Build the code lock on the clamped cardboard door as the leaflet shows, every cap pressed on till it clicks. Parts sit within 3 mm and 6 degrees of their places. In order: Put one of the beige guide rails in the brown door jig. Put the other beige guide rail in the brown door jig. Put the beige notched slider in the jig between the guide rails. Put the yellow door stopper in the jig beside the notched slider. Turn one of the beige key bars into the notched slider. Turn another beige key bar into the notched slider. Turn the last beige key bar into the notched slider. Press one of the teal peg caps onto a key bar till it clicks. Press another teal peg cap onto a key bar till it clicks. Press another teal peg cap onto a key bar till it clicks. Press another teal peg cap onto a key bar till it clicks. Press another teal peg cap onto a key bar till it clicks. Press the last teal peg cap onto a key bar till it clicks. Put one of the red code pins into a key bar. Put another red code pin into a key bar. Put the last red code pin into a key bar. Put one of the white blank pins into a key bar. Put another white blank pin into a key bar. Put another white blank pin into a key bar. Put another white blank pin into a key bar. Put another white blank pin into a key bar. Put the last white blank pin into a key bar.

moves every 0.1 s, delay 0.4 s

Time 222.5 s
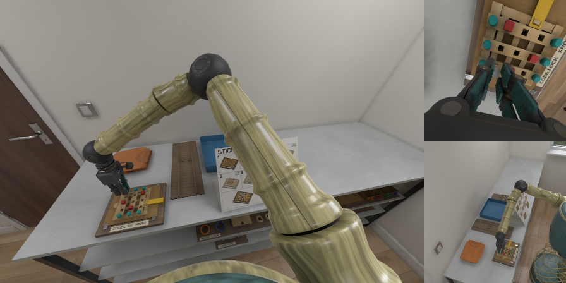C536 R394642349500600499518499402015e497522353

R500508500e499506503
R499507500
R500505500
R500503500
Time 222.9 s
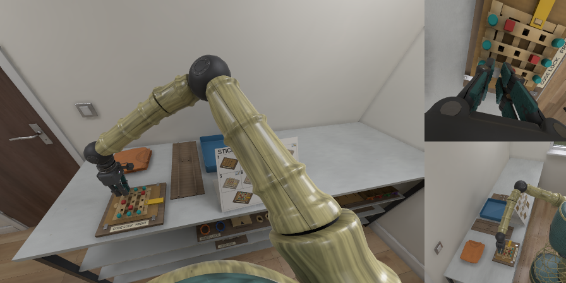C536 R394644349500600499518499402015e497523353

R500503499
R500505500
R500507500
R500506500
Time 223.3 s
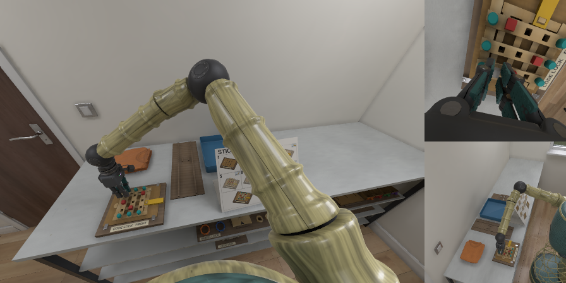C536 R394647349501600499518499402015e496525354

R500504500
hold
hold
R500501500500500500510
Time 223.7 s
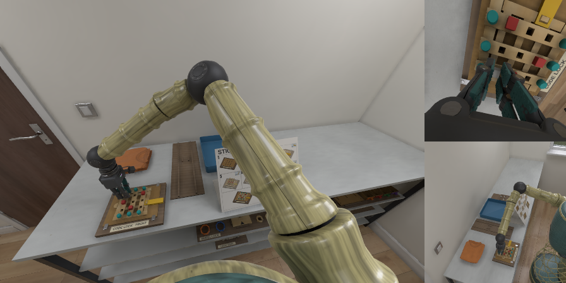C536 R394649349500600499518499402015e495526354

R500501500500500500503
hold
hold
hold
hold
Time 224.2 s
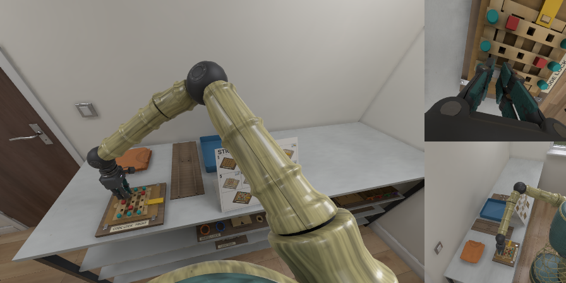C536 R394649349501600499518499402018e495527354

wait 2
R501491500
R502482501500500500506
R509475505e517487501
R519473509e526485504
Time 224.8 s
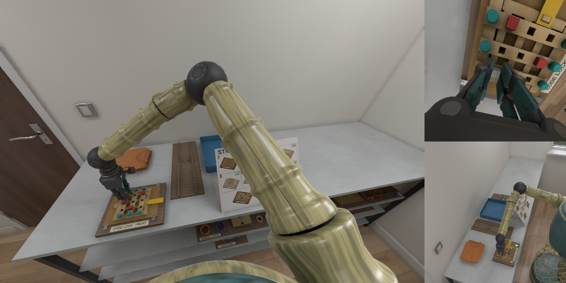C536 R394650349501600499518499402018e495527354

R533476517e537483507
R544483522e544485510
R549491525e547489511
R549495526e546492510
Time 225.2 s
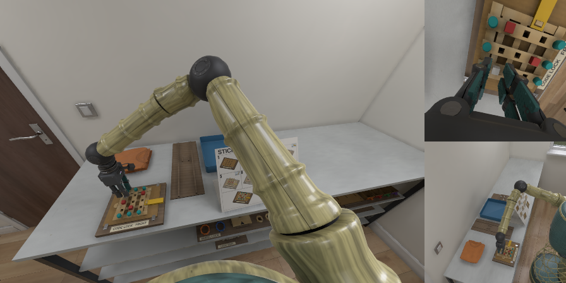C536 R396643350501600499518499402024e498523354

R549499526e546495508
R550500526e546496507
R550500525e546497506
R551500525e546498504
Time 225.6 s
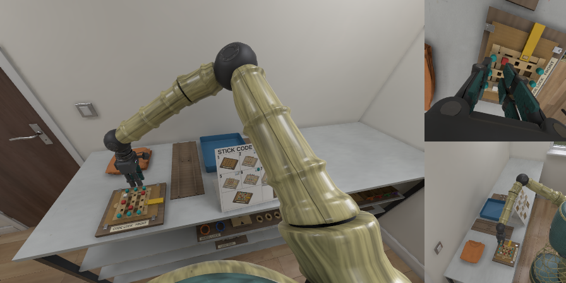C536 R413635359500600499518499402024e516516358

R551500524e547499502
R551500523e546500501
R550499523e546500500
R551500524e546501498
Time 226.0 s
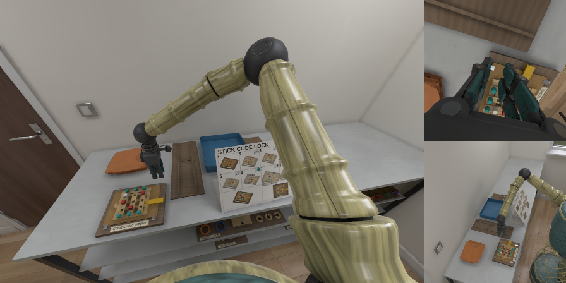C536 R435635370500600499518499402024e537514361

R551500523501500499500e545502496
R552500522e546504494
R551500522e545504493
R551500522e544505492
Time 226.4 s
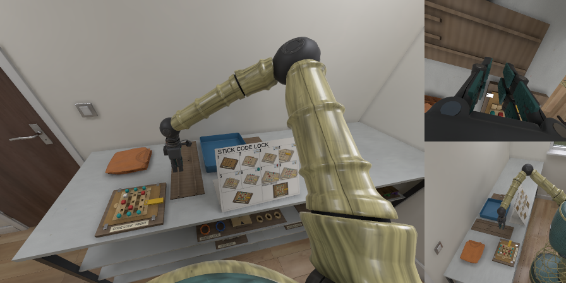C536 R457635380500600498518499402024e558514361

R552499522e544505490
R552499521e543507489
R552500520e541508488
R552500520e540508486
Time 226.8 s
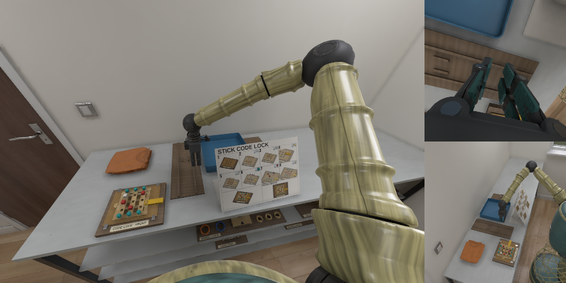C536 R479635390500600499518499402024e578516359

R552500520e538509486
R552499520e537509485
R553500520e536510484
R552500520e535511484
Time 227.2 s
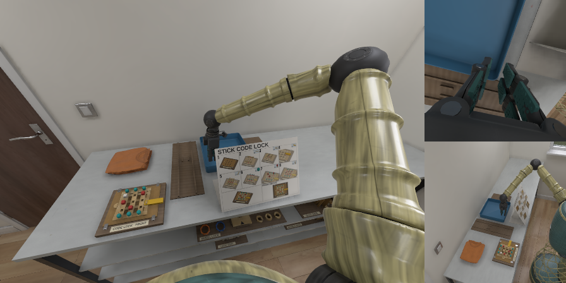C536 R502635399500600499518499402024e597519354

R552500519e533511484
R552499518e531511483
R553500517e529512483
R553500518e527512483
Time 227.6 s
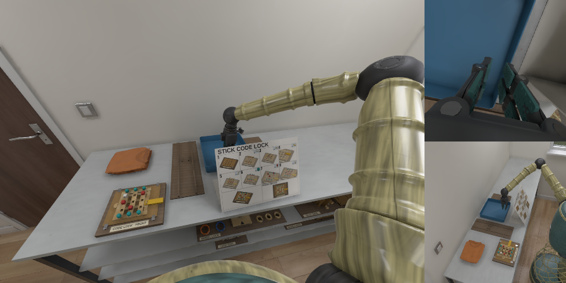C536 R525635408500600499518499402024e614524347

R551502518e524513485
R548505516e520513488
R539510513e515512492
R529515510
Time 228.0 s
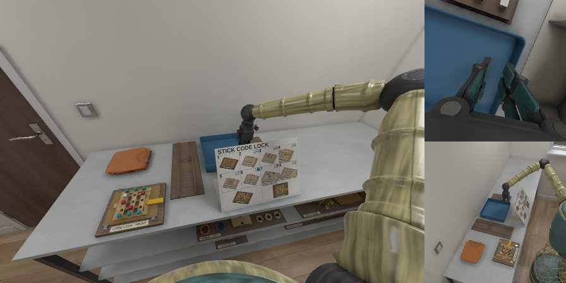C536 R548635415500600499518499402024e628530340

R516518506501500499500
R507516503
R502511500
R499507499
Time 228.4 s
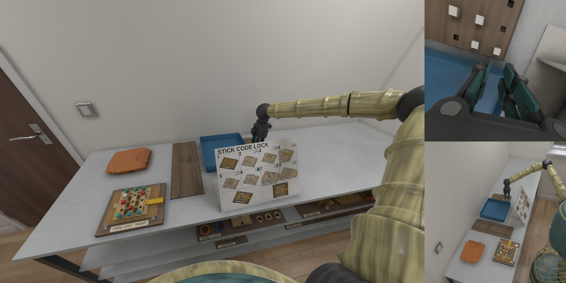C536 R569638422500600499518499402024e637536335

hold
hold
hold
hold
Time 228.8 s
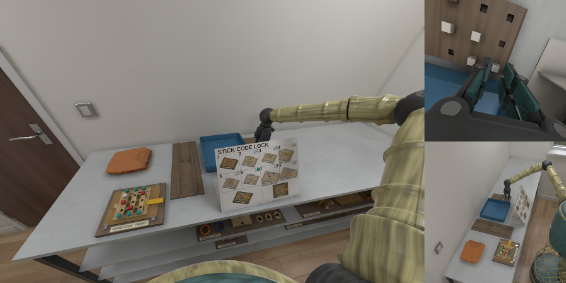C536 R574645424500600499518499402024e638538335

R500500500
R500501500
R500504500
R500506500
R500508499500500501500
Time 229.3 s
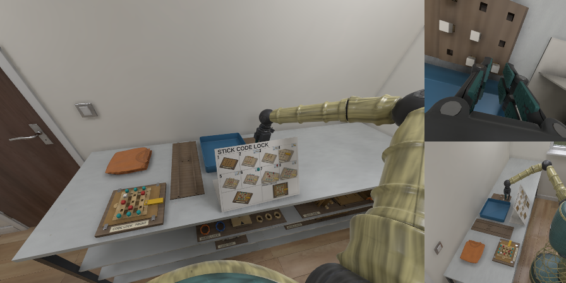C536 R574646424501600500518500402024e638538336

R500508499
R500508499
R499505500
R499503500e501504501
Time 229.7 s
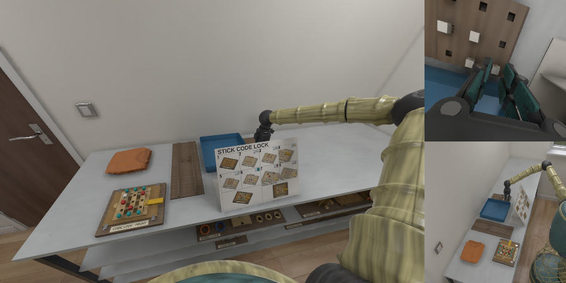C536 R574647424501600500518499402024e637539336

hold
hold
hold
R499499500500500500477
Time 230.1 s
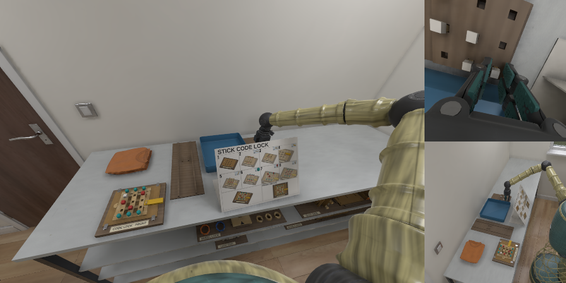C536 R574651424500600500518500402024e637540337

hold
hold
hold
hold
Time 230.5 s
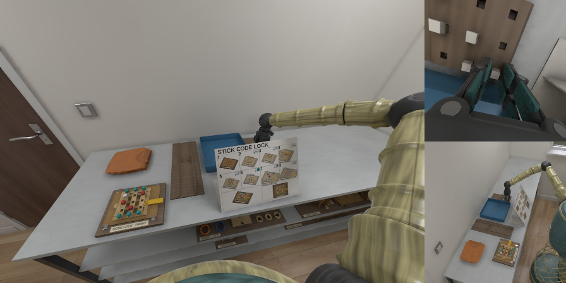C536 R574651424500600499518500402024e638541337

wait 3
R499499499
hold
R499499499
hold
hold
R499491499
R499480499
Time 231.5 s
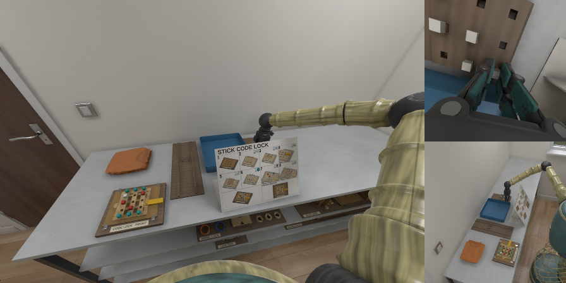C536 R574651424500600499518500402015e638541337

R495466498
R489457495e502486491
R479459491500500499500e498484494
R470467487e492483499
R459480483e486483505
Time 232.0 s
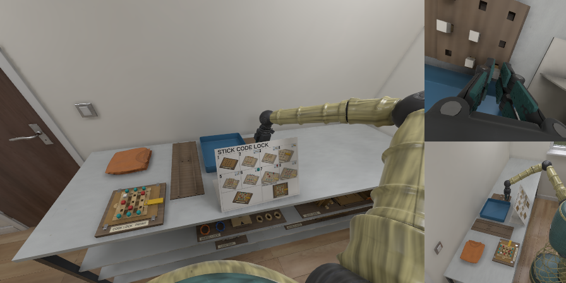C536 R574646424499600500518500402015e638540335

R451491479e482484509
R448496478e478485512
R448498478e476486514
R447500477e474486515
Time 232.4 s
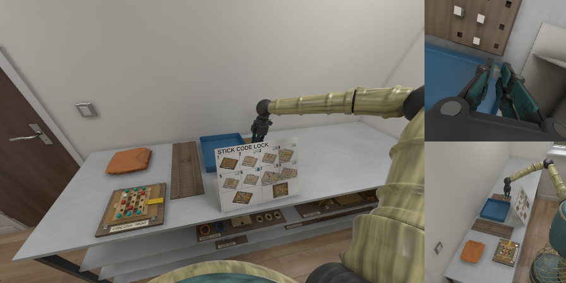C536 R564630420500600500518500402015e637532333

R447500477500500501500e471486515
R447500477e469487515
R448500477e468488515
R448500477e465488515
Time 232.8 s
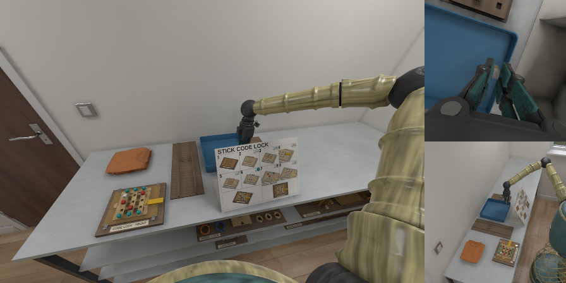C536 R542628410501600500518500402015e628526338

R447500477e463488515
R447500477e461489515
R448500478e460490514
R448499478e459491512
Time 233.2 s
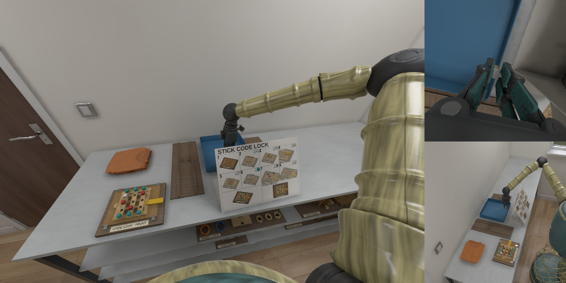C536 R519628400501600500518500402015e614519345

R448499477e457491511
R447500477e455492510
R447500477e454493509
R448500478e454495508
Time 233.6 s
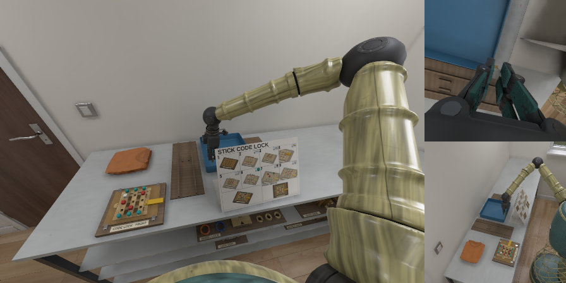C536 R497628391501600500518500402015e597514351

R448499478e454495506
R448500478e453497505
R448500477e453498503
R448500477e453499501
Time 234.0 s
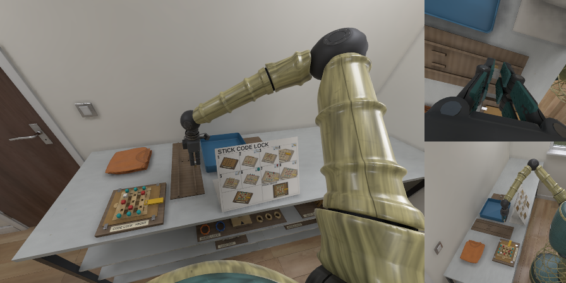C536 R474628381501600500518500402015e577510356

R448499477e452500500
R449500477e453501498
R448500478e452502497
R448500478e453504495
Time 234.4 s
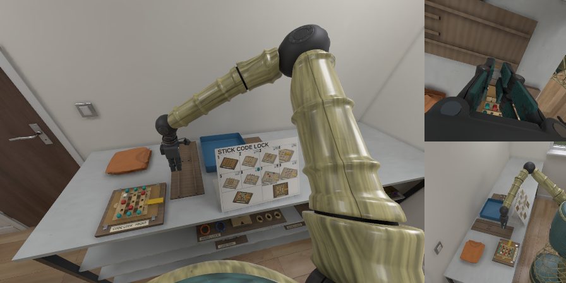C536 R451628372501600500518500402015e556508358

R449500478e454505494
R451505478e455508493
R454510480e456511494
R465518484e464513496
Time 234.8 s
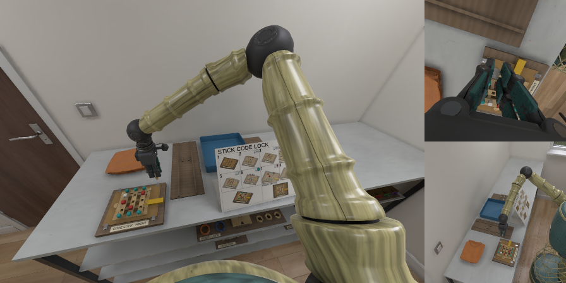C536 R429628362501600500518500402015e534509357

R477523490e473514499
R490523496e485512501
R498519499e492510502
R500514500
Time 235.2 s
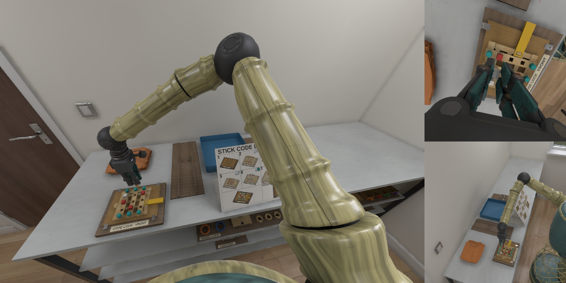C536 R408631353501600500518500402015e514512354

R500508500
R500503500
hold
hold
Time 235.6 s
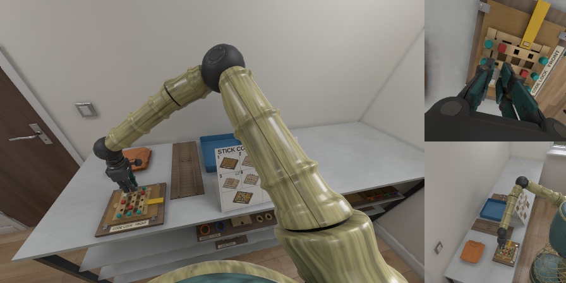C536 R404640351500600500518500402015e505517354

hold
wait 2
R501500500
hold
hold
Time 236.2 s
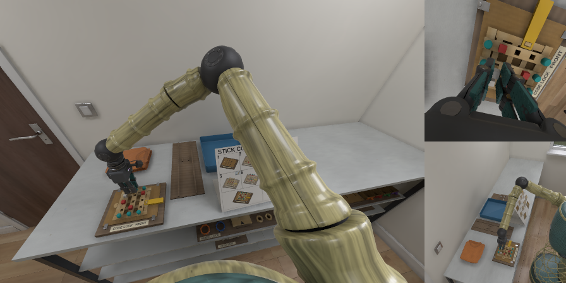C536 R404642351500600500518500402015e505518354

hold
R500501499500500501500
R501502498
R501503499
R500503500
R500504500
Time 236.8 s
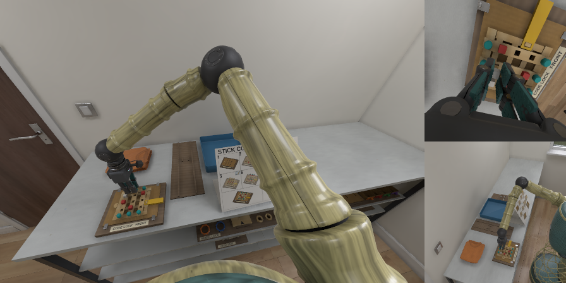C536 R404642351500600500518500402015e505518355

R500504499
R500506499
R500508500
R500507500
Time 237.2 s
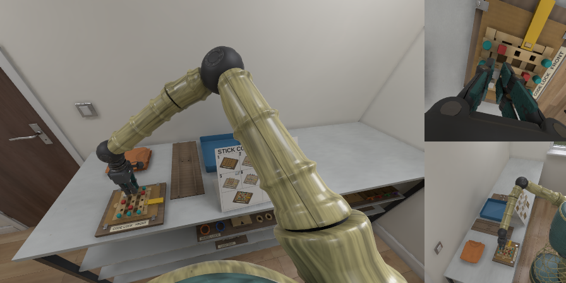C536 R405643351499600500518501402015e505519355

R500504500
R500503500
R500503500
R500505500
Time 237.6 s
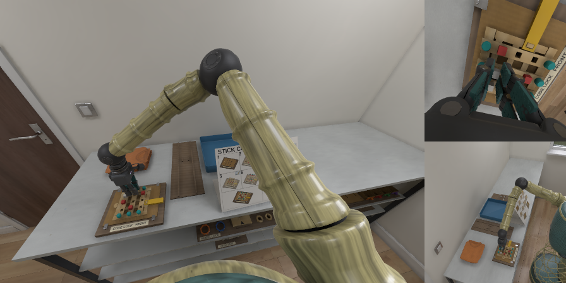C536 R405646351499600500518501402015e504520355

R500507500
R500506500e499505503
R500504500
hold
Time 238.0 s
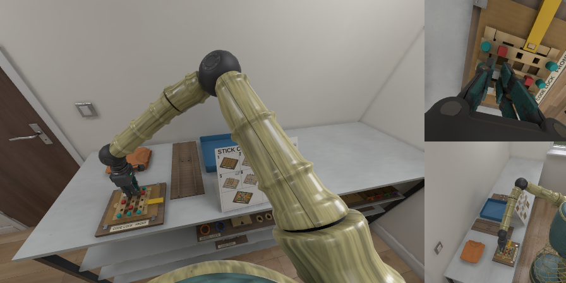C536 R405647351499600500518500402015e503521355

hold
R500502500500499500510
R500502500500499500503
hold
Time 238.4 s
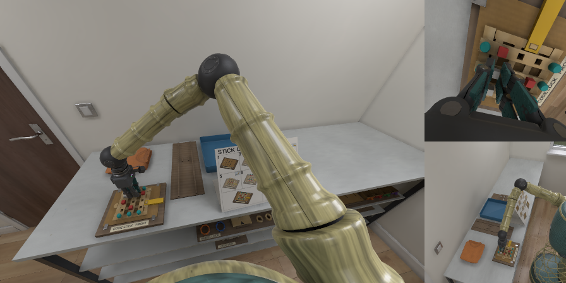C536 R404650351499600500518501402015e503523356

hold
hold
hold
hold
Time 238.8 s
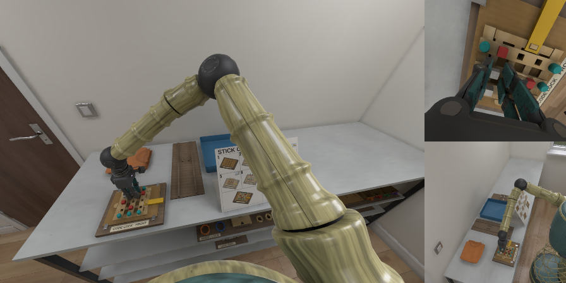C536 R405650351499600500519500402018e503523356

R500491500
R502482501500500500506
R508474504
R517472508e525484501
R530475515e536485504
R541482520e544487506
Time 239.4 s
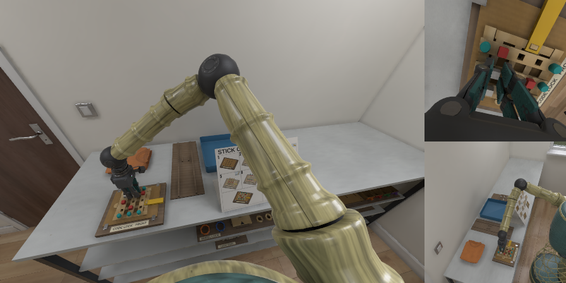C536 R405649351499600500519500402018e503522356

R547489523500501500500e546490507
R548493524e547493507
R548498524e546496507
R549500525e546498505
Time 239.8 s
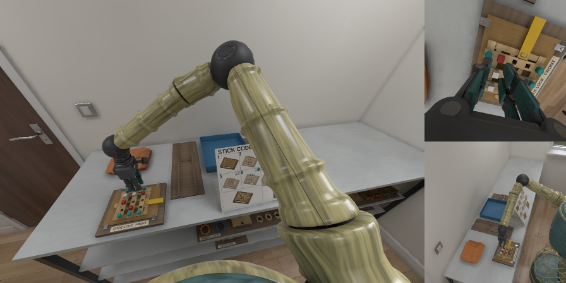C536 R412638355499600501519501402024e514515356

R549500524e546499504
R550500524e545500502
R549499524e545501501
R549500524e545503499
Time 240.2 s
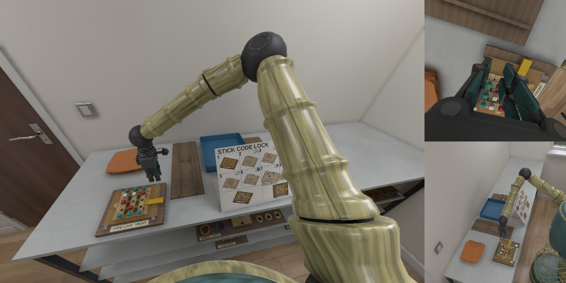C536 R433635365499600501518501402024e534512359

R549500524e544503498
R549500524e543505497
R548499525500500499500e543505495
R548500524e542506494
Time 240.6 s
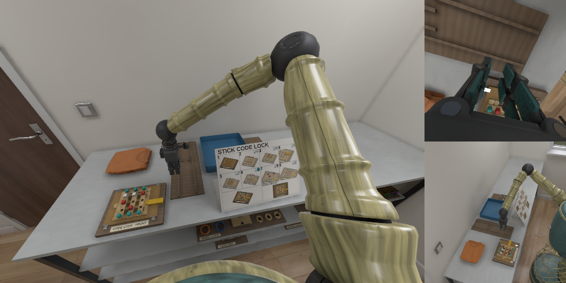C536 R454635375498600500518501402024e555512360

R549500524e541506492
R549500524e540507491
R549500524e539508491
R549499524e538508490
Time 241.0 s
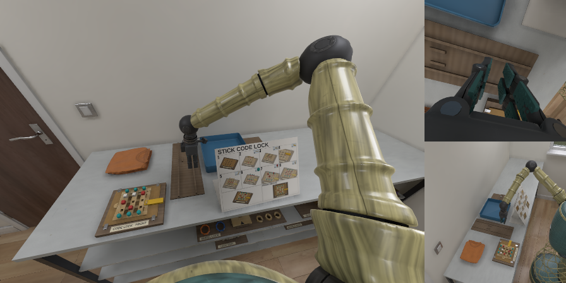C536 R475634386499600500518500402024e575514358

R549500524e536509489
R548500524e534511489
R548500524e532511488
R548499525e531511488
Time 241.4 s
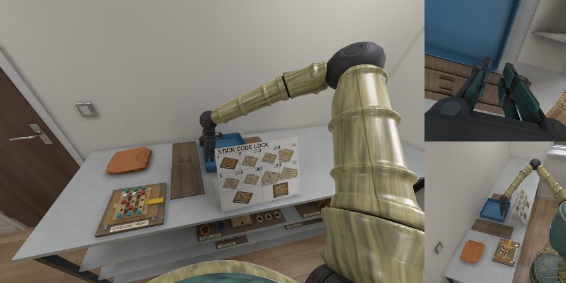C536 R497635396499600500519500402024e593517355

R549499524e529511488
R549499524e527511488
R548500523e525512489
R549500524e523512489
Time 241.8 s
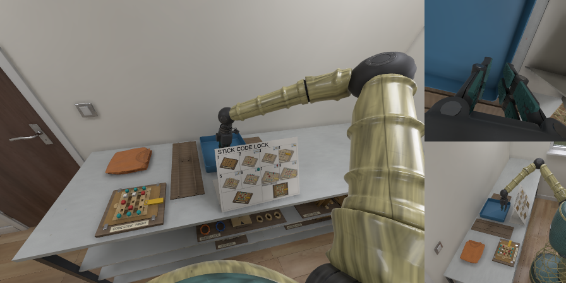C536 R518635407499600500518500402024e609522349

R548500524e520511490
R548500524e518512491
R548499524e516511492
R548501523e515512493
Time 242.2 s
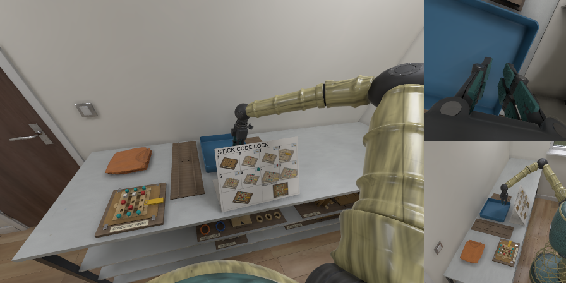C536 R540635417499600500518500402024e622527344

R546504522e512512496
R543507521e509512498
R535512517e505511501
R525516513e502511503
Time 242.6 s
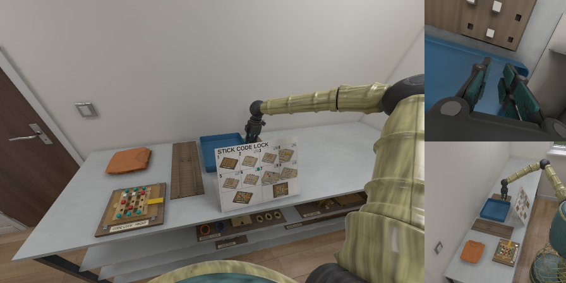C536 R561634428499600500519500402024e630532340

R513517507501500498500e500509504
R505516503
R500511501
R499506499
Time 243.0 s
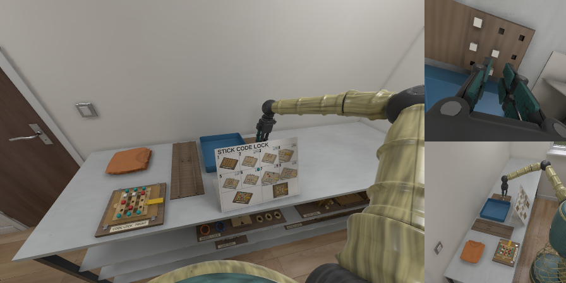C536 R580638436499600499518500402024e635538338

R499502499
hold
hold
hold
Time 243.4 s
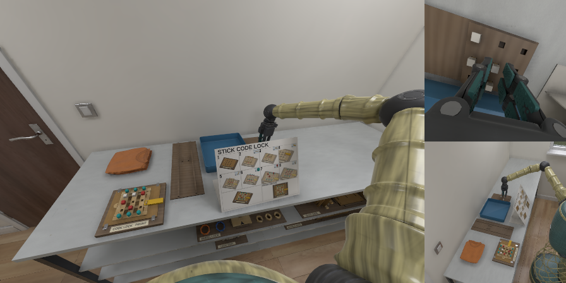C536 R584645439500600500519500402024e634541340

hold
hold
R499498499
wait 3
R498502499
R498505499
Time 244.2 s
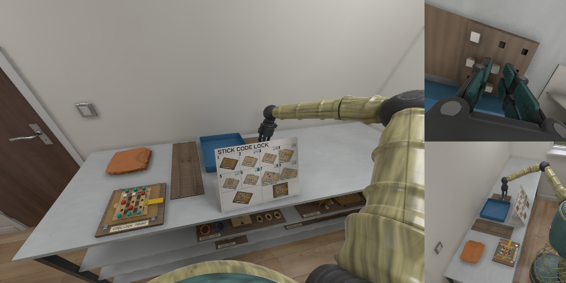C536 R583646438500600500519500402024e634541340

R498508499
R499508500
R500508500
R500507499
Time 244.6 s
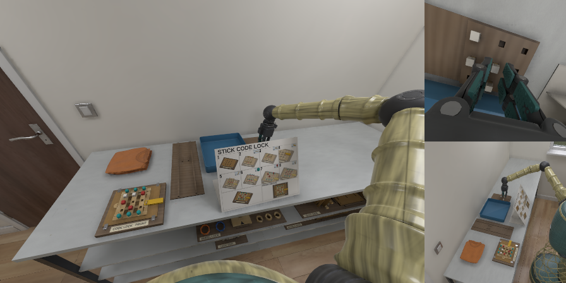C536 R583646438500600500518500402024e634541340

R499504499
R499501500
R499500500
hold
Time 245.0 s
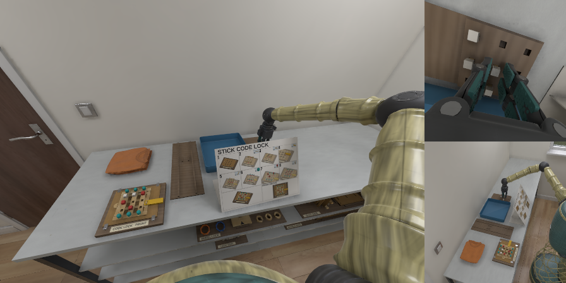C536 R583650438500600500518500402024e633542341

R499499499500500500477
hold
hold
hold
hold
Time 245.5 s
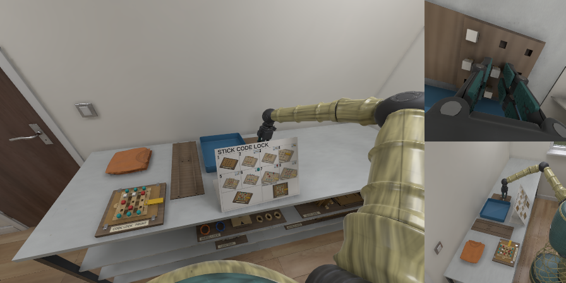C536 R583651438500600500518500402024e633543342

hold
R500491500
R499481499
R494469496e503490493
R487462492e503488492
